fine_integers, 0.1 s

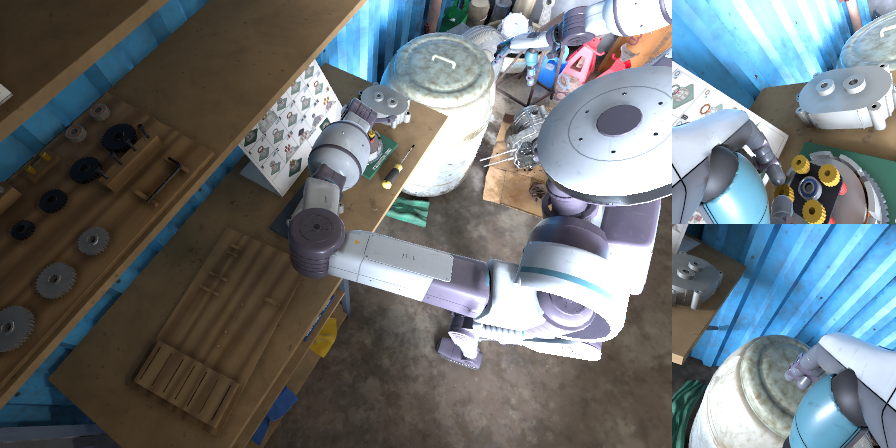R 299 -653 151, 0 0 -100, 94 -35 0, 119, tips 21 -14 152, 30 130 154, 6 130 155. L 700 -215 98, 1 2 -100, -65 76 1, 4, tips 24 -41 133, 27 -75 135, 9 -55 80. Base. Camera 324 556 1185, 23 -37 -90, -89 -44 -5
29919,-65322,15142,25803,17917,-84,11900,2131,-1358,15191,2992,12958,15360,576,13026,15451,69955,-21541,9795,-10799,29349,172,393,2379,-4054,13336,2666,-7463,13475,896,-5511,7950,0,0,0

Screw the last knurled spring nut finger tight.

29925,-65352,15137,25806,17916,-91,11900,2125,-1353,15192,2996,12954,15362,572,13023,15453,70073,-21633,9795,-6894,30585,15,0,2511,-4852,12999,2765,-6794,13158,898,-5515,7937,-6,1,0
